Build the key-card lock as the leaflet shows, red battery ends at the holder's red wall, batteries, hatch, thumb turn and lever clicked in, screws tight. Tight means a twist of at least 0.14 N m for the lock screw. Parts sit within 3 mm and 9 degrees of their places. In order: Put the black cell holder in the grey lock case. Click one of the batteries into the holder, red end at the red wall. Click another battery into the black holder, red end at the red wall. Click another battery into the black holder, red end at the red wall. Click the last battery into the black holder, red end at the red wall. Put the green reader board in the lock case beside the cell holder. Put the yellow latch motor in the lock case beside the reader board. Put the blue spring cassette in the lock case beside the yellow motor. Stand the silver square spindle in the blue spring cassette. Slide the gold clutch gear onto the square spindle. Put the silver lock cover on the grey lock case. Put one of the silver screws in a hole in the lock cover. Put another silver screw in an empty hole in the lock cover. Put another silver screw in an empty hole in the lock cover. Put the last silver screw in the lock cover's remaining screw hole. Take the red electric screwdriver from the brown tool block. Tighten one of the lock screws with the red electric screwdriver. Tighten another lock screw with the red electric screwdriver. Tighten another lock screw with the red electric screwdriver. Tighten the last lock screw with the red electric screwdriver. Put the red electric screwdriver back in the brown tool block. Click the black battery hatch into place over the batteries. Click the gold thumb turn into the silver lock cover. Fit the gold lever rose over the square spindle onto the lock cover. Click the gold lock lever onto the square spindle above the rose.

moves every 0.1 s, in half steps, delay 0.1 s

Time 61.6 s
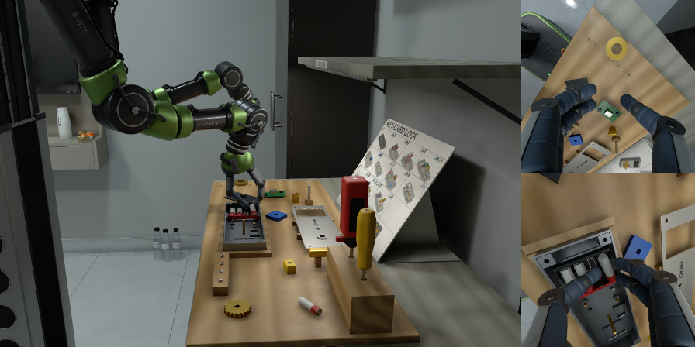C515 R491598534529596497594471482017t500483646i512517647m488517647e426526477 L487573601499600500579501562031t500525646i512477647m488477647e394535562

R492498497502534514500
R494500497
hold
hold
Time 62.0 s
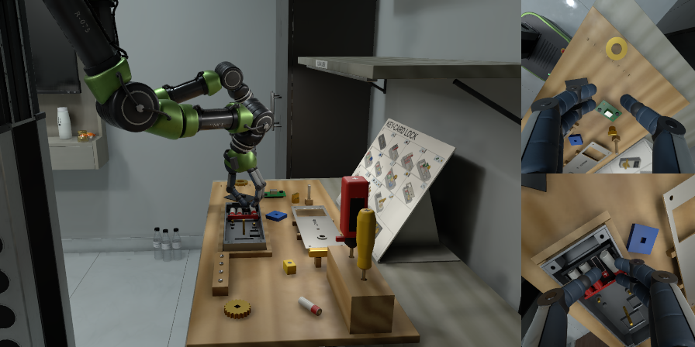C515 R490598534519598493591479464017t500483646i512517647m488517647e429525477 L487573601499600500579501562031t500525646i512477647m488477647e394535562

R498508498500502500500t500504500i500496500m500497500
R498516500t500503499i500497499m500498499
R498522498t500506498i500495498m500495499
R498524496t500501500i500499500m500499500
